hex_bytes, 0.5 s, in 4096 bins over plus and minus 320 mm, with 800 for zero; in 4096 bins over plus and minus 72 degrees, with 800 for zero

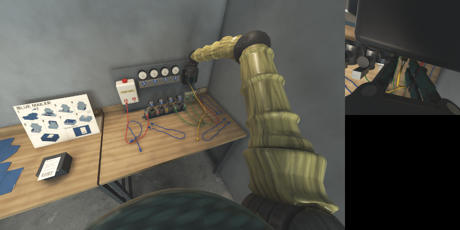R 150 534 947, -4 99 12, 95 -1 32, 26. Base. Head -17 44. Camera 760, 0 69 72, 100 0 0

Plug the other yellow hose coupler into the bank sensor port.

7DA8007247FD810801855800800800800800
